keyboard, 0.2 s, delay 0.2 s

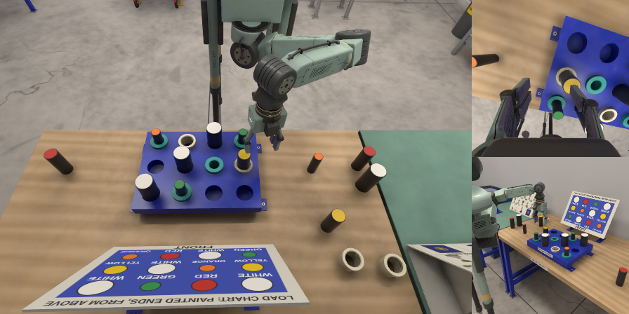R 91 600 432, 0 100 -1, -96 -1 -29, 71. Base. Camera 770, 3 84 54, 100 -3 0

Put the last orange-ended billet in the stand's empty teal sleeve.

> d45 f10 w3 e1
